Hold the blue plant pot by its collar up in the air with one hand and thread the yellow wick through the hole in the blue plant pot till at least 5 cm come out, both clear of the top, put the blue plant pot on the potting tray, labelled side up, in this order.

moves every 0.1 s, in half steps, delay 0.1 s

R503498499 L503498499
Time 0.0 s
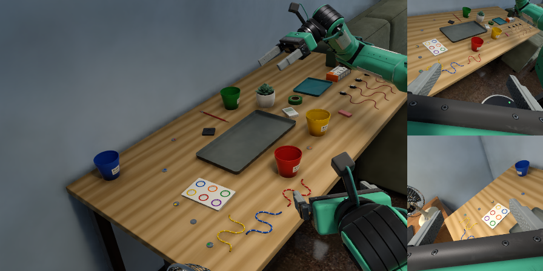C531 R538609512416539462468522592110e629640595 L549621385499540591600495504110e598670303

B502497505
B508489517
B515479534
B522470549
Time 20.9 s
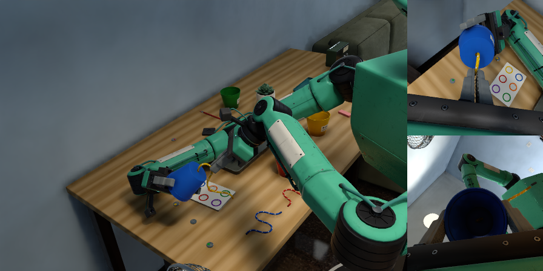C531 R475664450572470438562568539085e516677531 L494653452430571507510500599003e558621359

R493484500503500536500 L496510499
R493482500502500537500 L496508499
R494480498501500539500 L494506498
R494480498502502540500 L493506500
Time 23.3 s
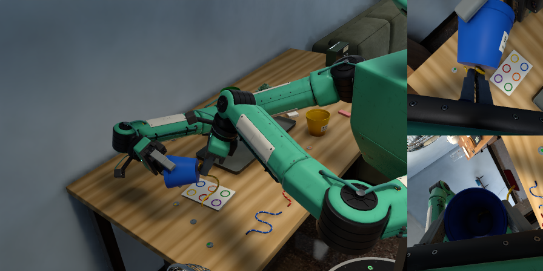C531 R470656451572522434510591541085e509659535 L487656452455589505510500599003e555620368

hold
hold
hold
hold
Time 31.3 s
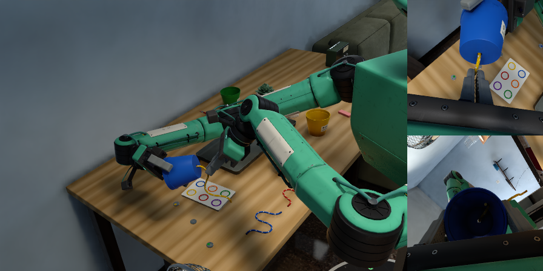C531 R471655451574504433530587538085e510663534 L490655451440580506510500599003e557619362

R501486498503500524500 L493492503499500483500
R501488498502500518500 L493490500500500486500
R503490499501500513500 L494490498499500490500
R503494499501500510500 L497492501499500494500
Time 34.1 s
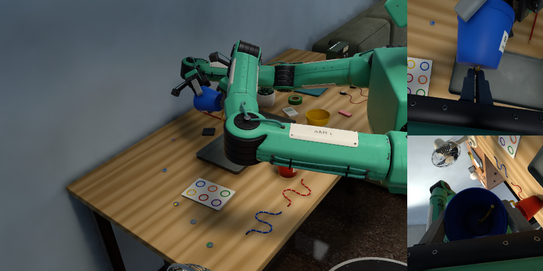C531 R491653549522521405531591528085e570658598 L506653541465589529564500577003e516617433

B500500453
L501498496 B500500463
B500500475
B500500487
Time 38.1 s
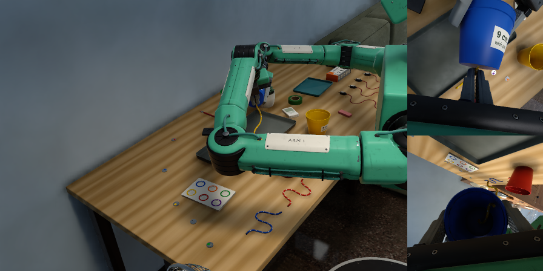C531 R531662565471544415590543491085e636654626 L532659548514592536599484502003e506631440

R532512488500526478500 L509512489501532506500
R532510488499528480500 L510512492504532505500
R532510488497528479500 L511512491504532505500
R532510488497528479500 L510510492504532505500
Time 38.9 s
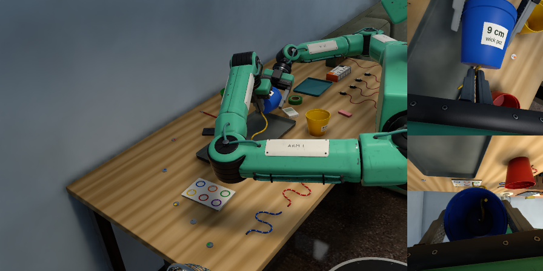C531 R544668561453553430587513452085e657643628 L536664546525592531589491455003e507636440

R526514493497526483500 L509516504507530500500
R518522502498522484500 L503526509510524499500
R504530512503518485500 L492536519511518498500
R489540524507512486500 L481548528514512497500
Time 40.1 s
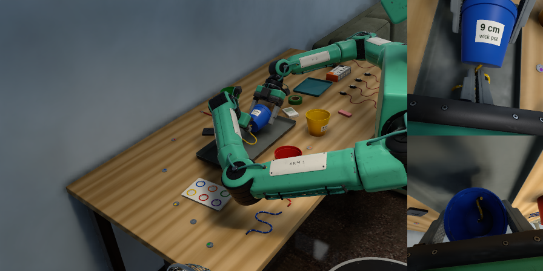C531 R537694578457575451575500434085e652647628 L525696565542577547575499434003e514661447

R492524512504502498500 L492526512503500499500
R496518507 L497520505
R496512502 L498514503
R498506499
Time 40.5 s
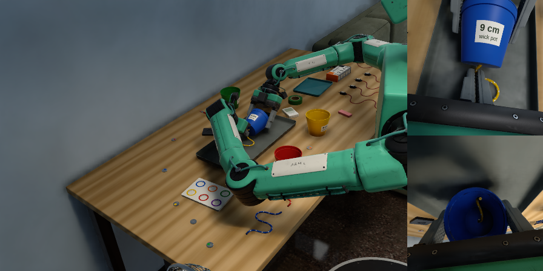C531 R535700581457577453574500433085e649649628 L523702568543576549575500434003e517664450

hold
hold
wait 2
R501498498
R503498499
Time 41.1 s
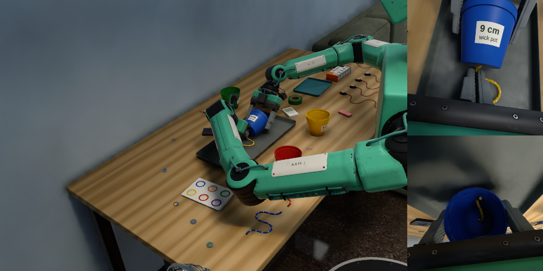C531 R535701581457577453574500433085e649649628 L523702568543576549575500434003e517665450

L501498498
hold
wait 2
R501502498 L501500498
R501504498 L501504498
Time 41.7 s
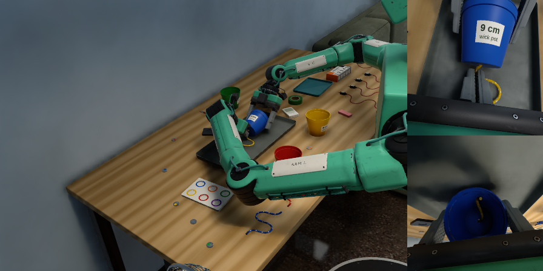C531 R535701581457577453574500433085e649649628 L523703568543576549575500434003e517665450

R501504498
hold
hold
L501500498500500500518
R501498496500500500517
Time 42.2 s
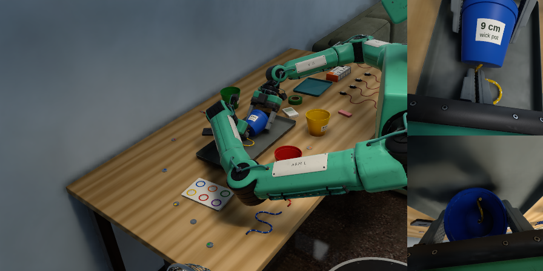C531 R535701581457577452574500433085e649649628 L523703568543576549575500434003e517665450

L502498497
hold
R501498498
R503494499 L499494497
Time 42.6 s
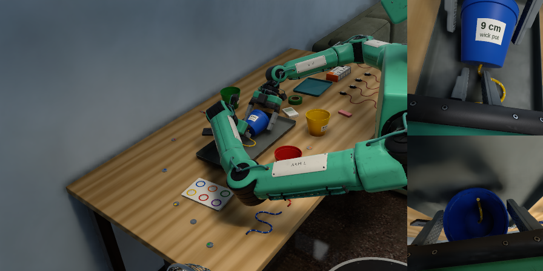C531 R535701581457577452574500433102e649650628 L523703568543576548575500434021e517665450

R508484506 L496484492
R516470513 L490472486500500500505
R523452520 L484456477
R527438528500500500505 L482444473500500500516
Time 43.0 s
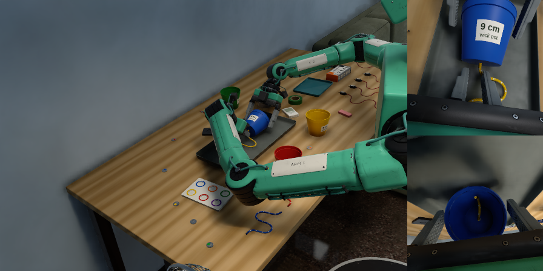C531 R537698583457577452574500433102e651648628 L522701567543576548575500434026e516664449

R530430530 L479436469
R530426530500500500503 L477436470500500500507
R527432525 L478442471
R521442519 L482452476
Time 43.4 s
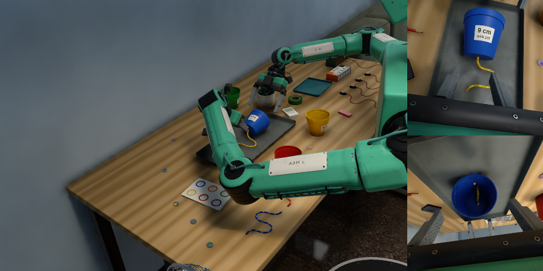C531 R543684589457577452574500433110e659641629 L517688561543576548575500434049e512658444

R513466509 L491472484
hold
L501498498
hold
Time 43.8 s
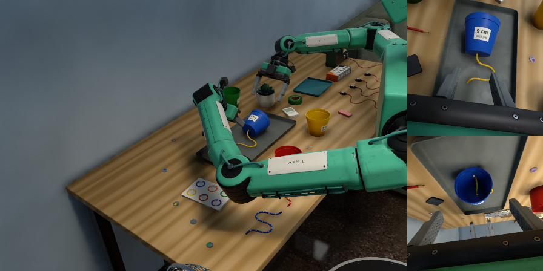C531 R546676592457577452574500433110e662638629 L515682558543576548575500434049e511655442

hold
hold
R501498498
hold
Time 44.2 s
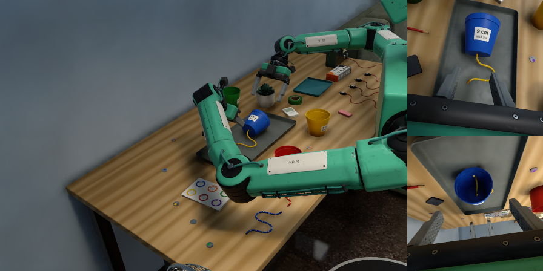C531 R546677592457577452574500433110e662639629 L515682559543576548575500434049e511655442

hold
hold
hold
hold
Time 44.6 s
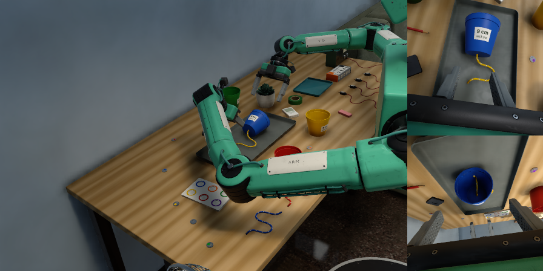C531 R545677592457577452574500433110e662639629 L515682559543576548575500434049e511655442

done
